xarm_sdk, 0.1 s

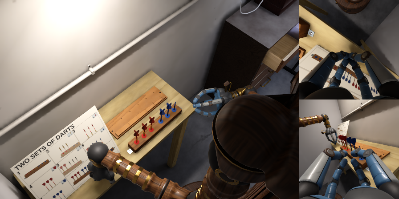R 427 -194 129, 49 87 -2, 46 -27 -85, 22, tips 0 -20 179, 21 0 179, 0 21 179, -21 0 179. L 489 350 66, 2 -6 -100, -99 16 -3, 5, tips 0 13 179, 13 0 179, 0 -12 179, -12 0 179. Base. Camera 46 575 1431, 37 -40 -84, -70 -71 3
right.set_servo_cartesian([426.5, -194.3, 128.7, -91.2, -32.0, -28.4])
right.set_gripper_position(95)
right.move_thumb(0.0, -20.5, 178.8)
right.move_index(21.1, 0.0, 179.2)
right.move_middle(0.2, 20.9, 179.0)
right.move_ring(-21.1, 0.0, 179.0)
left.set_servo_cartesian([488.6, 350.2, 66.0, -178.1, -3.2, -99.4])
left.set_gripper_position(23)
left.move_thumb(0.0, 12.6, 178.5)
left.move_index(12.5, 0.4, 178.9)
left.move_middle(0.1, -12.3, 179.0)
left.move_ring(-12.2, 0.1, 178.9)
base.move(0.0, 0.0, 0.0)

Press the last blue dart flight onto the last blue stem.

right.set_servo_cartesian([441.6, -145.1, 154.1, -90.8, -15.0, -21.5])
right.set_gripper_position(94)
right.move_thumb(0.0, -21.2, 178.8)
right.move_index(20.9, 0.0, 179.2)
right.move_middle(0.2, 21.3, 179.0)
right.move_ring(-20.9, 0.0, 179.0)
left.set_servo_cartesian([454.9, 321.2, 86.3, -171.6, -13.0, -103.6])
left.set_gripper_position(0)
left.move_thumb(0.0, 7.9, 175.9)
left.move_index(4.8, 0.3, 174.2)
left.move_middle(-0.1, -4.3, 174.4)
left.move_ring(-4.1, 0.1, 174.4)
